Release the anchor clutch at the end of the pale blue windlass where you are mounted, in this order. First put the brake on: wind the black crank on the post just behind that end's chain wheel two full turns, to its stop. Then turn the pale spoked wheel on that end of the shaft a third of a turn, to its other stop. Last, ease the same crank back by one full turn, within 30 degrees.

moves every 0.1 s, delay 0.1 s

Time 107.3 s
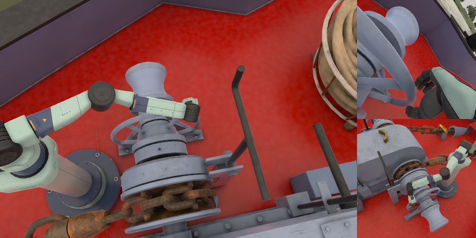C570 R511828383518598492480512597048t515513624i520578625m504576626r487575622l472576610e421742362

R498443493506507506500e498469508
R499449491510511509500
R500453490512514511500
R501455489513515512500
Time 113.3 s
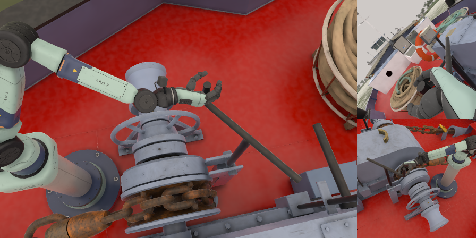C570 R526703360562514577576510436036t516524623i521574625m504576625r487577622l473579609e388654357

R516502495500525501500t499482503l500499500
R514501494501525500500
R511500491501525500500
R508500488500524499500
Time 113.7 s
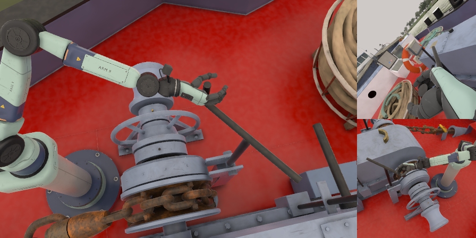C570 R532704357582516555554511417041t515519624i521576626m504576626r487577622l473579609e385667373

R500500481500524500500
R490500472500524500500
R477499460500523500500
R469498451500521500500
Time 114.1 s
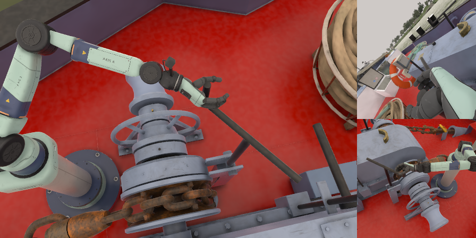C570 R533704351594516530529511405045t515516624i521576626m504576626r487577622l473579609e384684385

R465498438501517500500t500507501
R467498432501513500500t501511501
R475498426t503515501
R485499423t505520501
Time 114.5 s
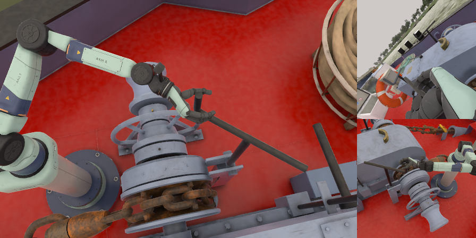C570 R522704335598515509508511401056t511505624i521576626m504576626r487577622l473579609e379690389

R497500421501500501500t506522501
R506501425501497501500t506510501i500510500m500511500r500510500l500509500
R515501431501495501500t505491502i500522500m500520500r500519501l500517498
R522501437501494500500t504497502i500508500m500504499r500504500l500505500
